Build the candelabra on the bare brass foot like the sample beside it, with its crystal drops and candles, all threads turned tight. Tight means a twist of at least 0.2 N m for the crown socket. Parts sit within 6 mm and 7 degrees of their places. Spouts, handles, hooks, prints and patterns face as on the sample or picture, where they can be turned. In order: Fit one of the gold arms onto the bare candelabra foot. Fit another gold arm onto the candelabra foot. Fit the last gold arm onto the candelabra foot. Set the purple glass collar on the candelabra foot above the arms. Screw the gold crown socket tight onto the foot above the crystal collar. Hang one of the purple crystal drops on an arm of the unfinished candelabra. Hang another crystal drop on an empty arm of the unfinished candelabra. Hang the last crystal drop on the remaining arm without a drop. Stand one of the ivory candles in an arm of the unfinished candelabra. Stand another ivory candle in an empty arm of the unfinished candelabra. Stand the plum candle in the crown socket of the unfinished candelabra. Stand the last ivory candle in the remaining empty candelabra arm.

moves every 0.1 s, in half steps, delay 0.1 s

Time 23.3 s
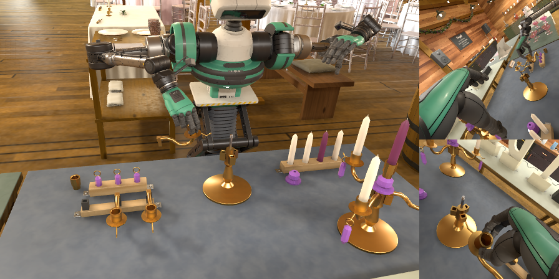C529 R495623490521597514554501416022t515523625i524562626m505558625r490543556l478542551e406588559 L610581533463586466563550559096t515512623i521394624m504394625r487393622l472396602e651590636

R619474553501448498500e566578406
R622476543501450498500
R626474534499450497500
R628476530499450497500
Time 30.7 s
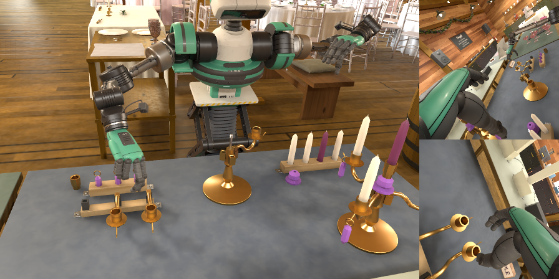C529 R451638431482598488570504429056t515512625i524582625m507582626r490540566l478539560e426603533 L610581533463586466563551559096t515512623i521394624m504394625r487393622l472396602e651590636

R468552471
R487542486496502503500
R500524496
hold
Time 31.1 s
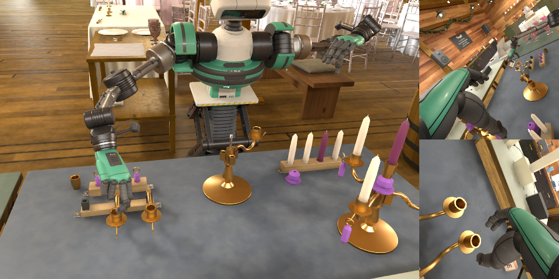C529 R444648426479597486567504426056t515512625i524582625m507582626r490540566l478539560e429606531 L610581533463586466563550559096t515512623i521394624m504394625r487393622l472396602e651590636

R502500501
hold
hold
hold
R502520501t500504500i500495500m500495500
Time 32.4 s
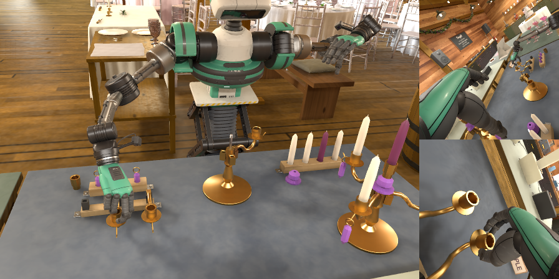C529 R445659426480597486568504426034t515521625i524571626m507569626r490540566l478539560e430610532 L610581533463586466563551559096t515512623i521394624m504394625r487393622l472396602e651590636

Rt500501500i500494500m500494500
Ri500494500m500494500
Ri500494500m500499500
Ri500494500m500500499
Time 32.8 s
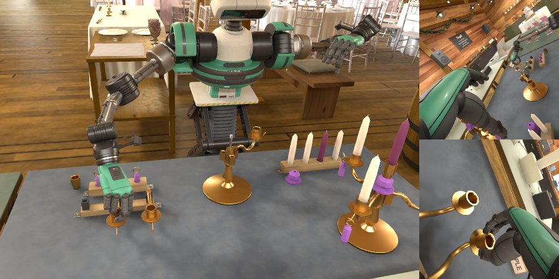C529 R445659426480597486568504426027t515521625i524564626m507563626r490540566l478539560e430610532 L610581533463586466563550559096t515512623i521394624m504394625r487393622l472396602e651590636

Rt500508498i500498499m500496498
Rt501517497i499495498m499491497r500500498l501500498
Rt502520495i498493497m499491497r500500497
Rt502518496r500500497l501500497
Rt501518496m500491497r500500497
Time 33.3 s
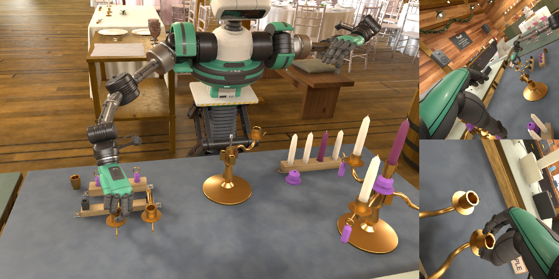C529 R445659426480597486568504426025t515523625i524562626m506563626r490540564l479539558e430610532 L610581533463586466563550559096t515512623i521394624m504394625r487393622l472396602e651590636

Rt501517496i499492498r500500497l501500497
Rr500500497
hold
Ri499492497r500500497l500500498
R500496500
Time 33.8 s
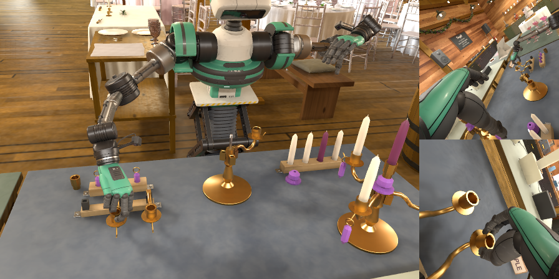C529 R445659426480597486568504426024t515523625i524562626m506563626r490540560l480539555e430610532 L610581533463586466563551559096t515512623i521394624m504394625r487393622l472396602e651590636

R500482500
R500462500r500501498l500501498e490482501
R502446501t500519495m499491496e488476500
R505438503
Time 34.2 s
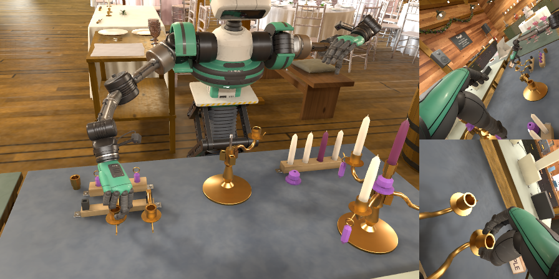C529 R445655426480597486568503426024t515523625i524562625m507562626r491540558l479540553e429608532 L610581533463586466563550559096t515512623i521394624m504394625r487393622l472396602e651590636

R525434509r499502499l500501499
R549434516498500499500t501521494i498491497m500490496
R580446524498498499500t501523494i498490497m500489496
R604456531t501524493m500488495r500501500l500501500
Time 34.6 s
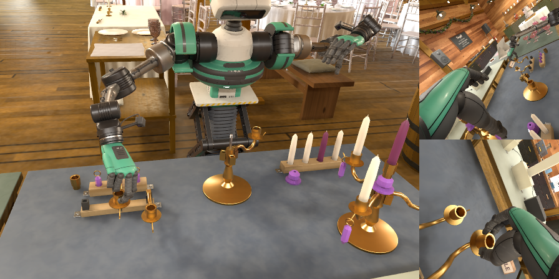C529 R450642428480597485568503426024t515523625i524562625m506562626r490542556l478541551e427604532 L610581533463586466563550559096t515512623i521394624m504394625r487393622l472396602e651590636

R614464534498498499500
R616464535498498499500
R616464535498498499500
R617462533498498499500e529496477
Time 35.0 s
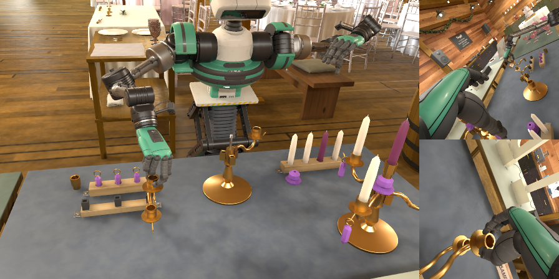C529 R473634434480597483569501427024t515524625i523562625m507563626r490543556l478542551e428605531 L610581533463586466563550559096t515512623i521394624m504394625r487393622l472396602e651590636

R614464534498498499500
R614464534498498499500
R614466534498498499500
R615464532498498499500
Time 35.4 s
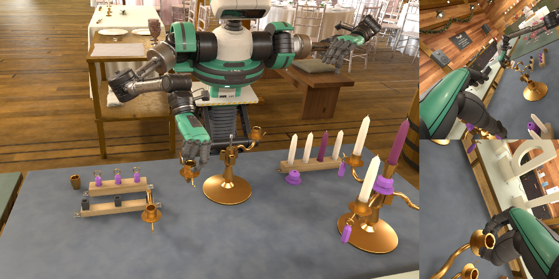C529 R498626441481596482569500428024t515524625i523562625m507563626r490543556l478542551e436605526 L610581533463586466563550559096t515512623i521394624m504394625r487393622l472396602e651590636

R615462532498498499500
R610464532498498499500
R598470530498498499500
R582480525498498499500e550488480
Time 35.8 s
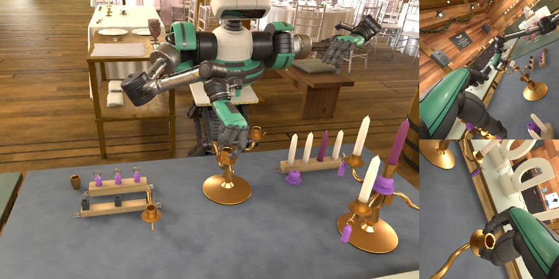C529 R522619448482596480570498429024t515524625i523562625m507563626r490543556l478542551e449604519 L610581533463586466563550559096t515512623i521394624m504394625r487393622l472396602e651590636

R549504514
R519524506
R502522501
hold
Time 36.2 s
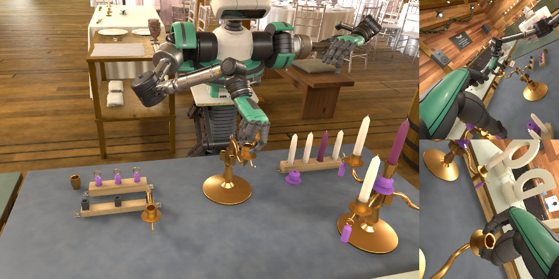C529 R534619451482596479571498429024t515524625i523562625m507563626r490543556l478542551e456603516 L610582533463586466563551559096t515512623i521394624m504394625r487393622l472396602e651590636

hold
hold
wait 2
R499500502
hold
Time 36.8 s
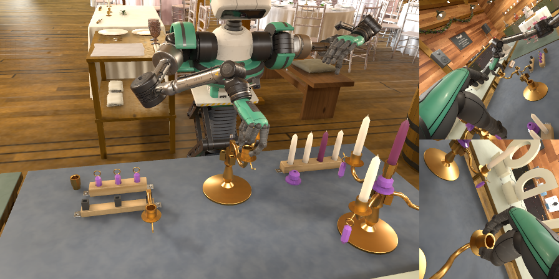C529 R534620451482596479571498430024t515524625i523562625m507563626r490543556l478542551e456604517 L610581533463586466563551559096t515512623i521394624m504394625r487393622l472396602e651590636

hold
hold
R500504500503500499500
R500508500505500498500
R502510501506502497500
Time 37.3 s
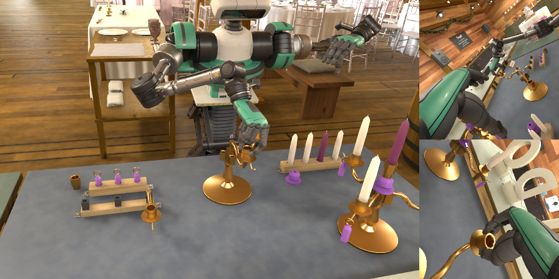C529 R534621451483596480571498430024t515524625i523562625m507563626r490543556l478542551e456604517 L610581533463586466563551559096t515512623i521394624m504394625r487393622l472396602e651590636

R501510503506502497500
R501508503
R500504500
R500502500
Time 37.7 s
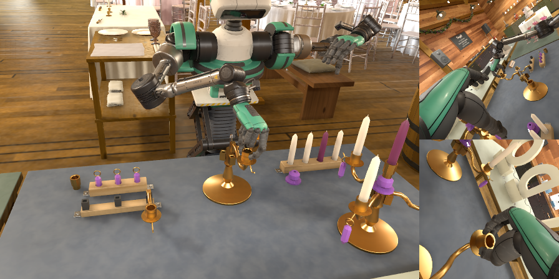C529 R534623451484597484570499429024t515524625i523562625m507563626r490543556l478542551e456605517 L610581533463586466563550559096t515512623i521394624m504394625r487393622l472396602e651590636

R500504500
R499508502
R499514502
R500516500
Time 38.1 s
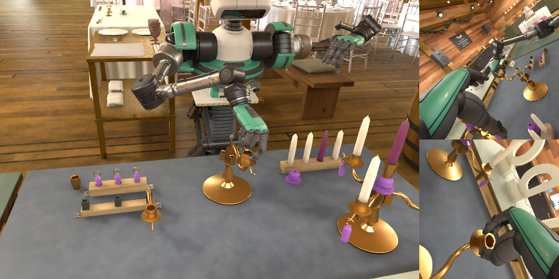C529 R534624451484597484570499429024t515524625i523562625m507563626r490543556l478542551e456606517 L610581533463586466563551559096t515512623i521394624m504394625r487393622l472396602e651590636

R500518500
R499520502498500499500
R500522504
R501522503497500498500
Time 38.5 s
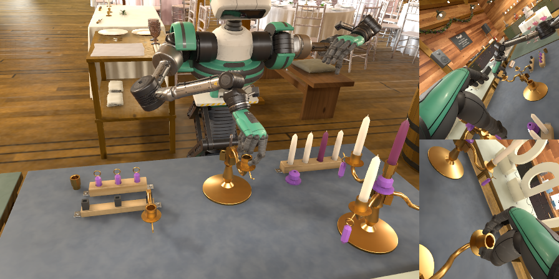C529 R534628451484597483570499429024t515524625i523562625m507563626r490543556l478542551e455608518 L610581533463586466563550559096t515512623i521394624m504394625r487393622l472396602e651590636

R501520503
R499514502498500499500
hold
Rt502522494m499486494
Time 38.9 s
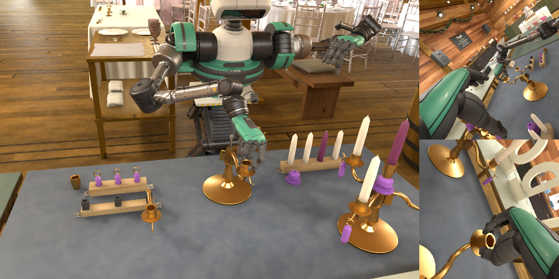C529 R534633451485597481570497429024t514524624i524562625m507563626r490543556l478542551e454610519 L610581533463586466563550559096t515512623i521394624m504394625r487393622l472396602e651590636

hold
Rt502517496i499492498m499489496
Rt500506499i500497499m500496499
R498500499t500499500i500501500m501500500
Rt500499500m501501500
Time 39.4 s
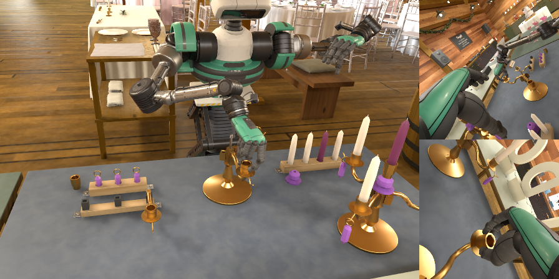C529 R534633451485597481570497429025t514524625i524563626m506564627r490543556l478542551e454610519 L610581533463586466563550559096t515512623i521394624m504394625r487393622l472396602e651590636

R499496502t500498500i499502500m500502500
R499480502t500498500i500502500
R496460500t500495500i500507500m500506499r500499501l500499501
R481444494501498498500t501491500i500512500m500513498r500499504l500500503
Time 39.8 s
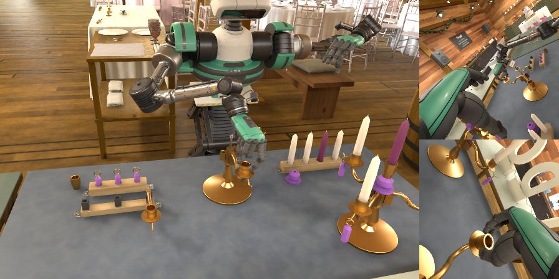C529 R533630451485597481570497429030t514521625i524566626m507567627r490543556l478542551e454610519 L610581533463586466563550559096t515512623i521394624m504394625r487393622l472396602e651590636

R457442487504496497500t501488500i500515500m500517499l500499504
R421450474508492498500t501492500m500511500r500499507l501497504
R393466465512490495500t500498500l501498504
R380480460513490493500r500499505l501499504e445480517
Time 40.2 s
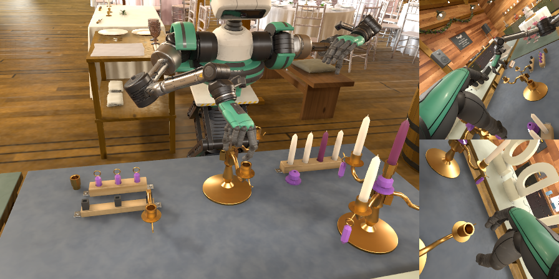C529 R522620448488598485573498432057t515510625i524581626m507583626r490541562l478539556e450605519 L610581533463586466563551559096t515512623i521394624m504394625r487393622l472396602e651590636

R378490459513488493500m500499500r500500502l500500502
R378498459513488493500r500500501l500500502
R380510460513490493500
R388534463512490495500
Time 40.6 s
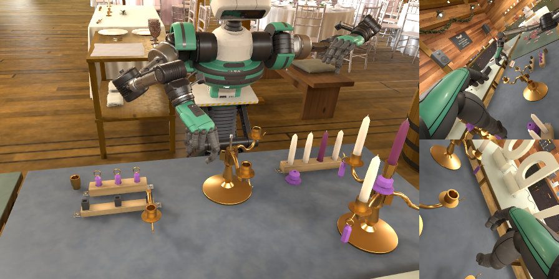C529 R496618440494600493579500438056t515511625i524582626m507582626r490541566l478539559e440602522 L610581533463586466563551559096t515512623i521394624m504394625r487393622l472396602e651590636

R398556466509490496500
R412580469508492498500
R427592475508494498500
R443592479505494498500
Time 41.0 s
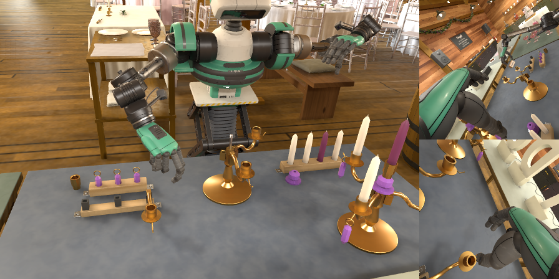C529 R476632433498600501583502444056t515511625i524582626m507582626r490541566l478539560e439602523 L610581533463586466563551559096t515512623i521394624m504394625r487393622l472396602e651590636

R454578484503496499500
R471560491502498501500
R489544496
R497524498
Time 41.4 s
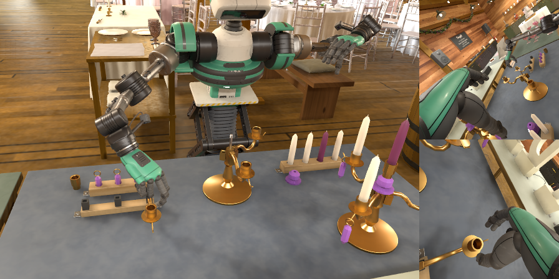C529 R468647431499600504584503446056t515511625i524582626m507582626r490541566l478539560e442605522 L610581533463586466563550559096t515512623i521394624m504394625r487393622l472396602e651590636

R500508500500500500500
hold
hold
hold
hold
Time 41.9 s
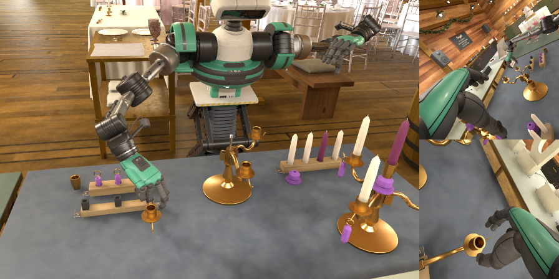C529 R467649431499600504584503446056t515511625i524582626m507582626r490541566l478539560e443606522 L610581533463586466563551559096t515512623i521394624m504394625r487393622l472396602e651590636

R502518501t500504500i500495500m500494500
R503536504
R503544502t500505500i500495500m500494500
R502540501t500504500i500494500m500494500
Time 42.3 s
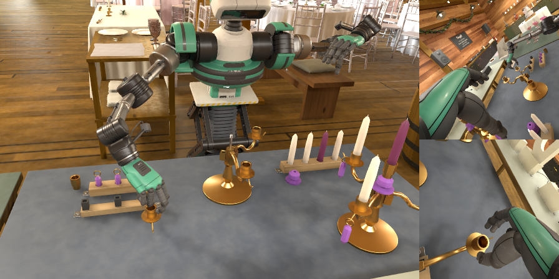C529 R468654431499600504584503446048t515515625i524577626m507577626r490541566l478539560e443607522 L610581533463586466563550559096t515512623i521394624m504394625r487393622l472396602e651590636

R500524500t500504500i500493500m500494500
Rt500504500i500493500m500494500
Rt500505500i500493500m500494500
Rt500505500i500493500m500494500
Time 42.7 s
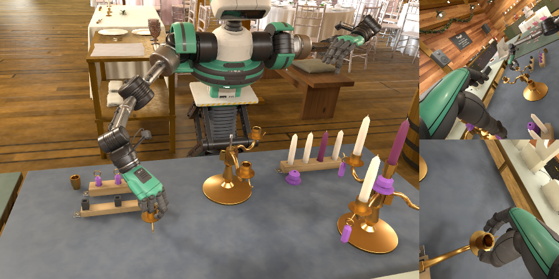C529 R468659431499600504584503446035t515519625i524570626m507570626r490541566l478539560e444609523 L610581533463586466563550559096t515512623i521394624m504394625r487393622l472396602e651590636

Rt500505500i500493500m500494500
Rt500501499i500493499m500494499
R500500500i500493499m500494499
Rt500504499i500497499m500499499
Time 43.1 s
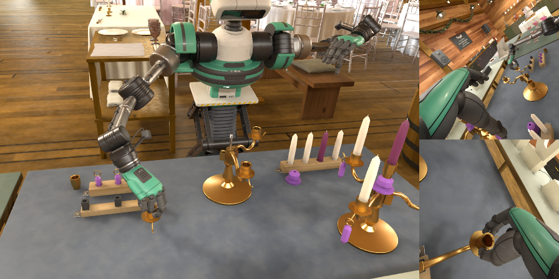C529 R468659431499600503584503446026t515521625i524562626m507563626r490541566l478539560e444609523 L610581533463586466563550559096t515512623i521394624m504394625r487393622l472396602e651590636

Rt501513498i499496499m499497499r500500499l500500499
Rt502522495i498493497m499494497r500500497l501500497
Rt502525493i498489496m499490496
Rt502523494i498488496r500500497l501501497
